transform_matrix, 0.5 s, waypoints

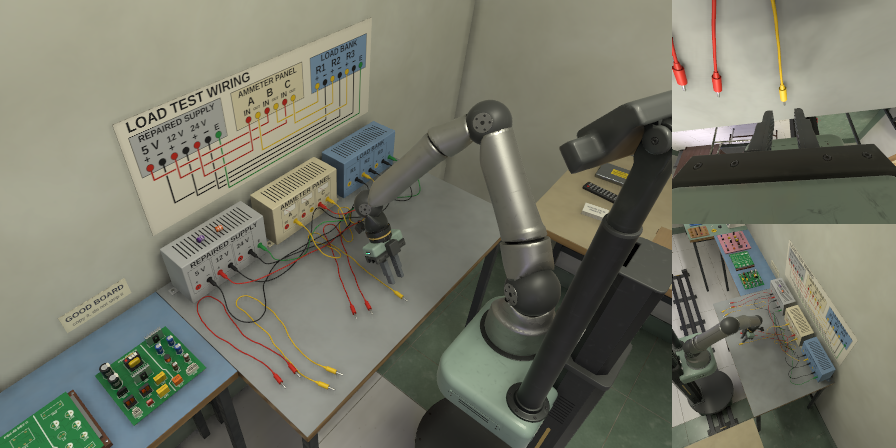R 371 45 868, -50 3 -87, -7 -100 0, 26. Base. Camera -112 799 1868, 51 -54 -67, -73 -68 -1
matrix: 0.864 -0.068 -0.499 0.371 -0.059 -0.998 0.033 0.045 -0.500 0.001 -0.866 0.868; gripper: 0.026
base: 0.000 0.000 0.000

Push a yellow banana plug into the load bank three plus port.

matrix: 0.864 -0.070 -0.499 0.356 -0.061 -0.998 0.034 0.047 -0.500 0.001 -0.866 0.817
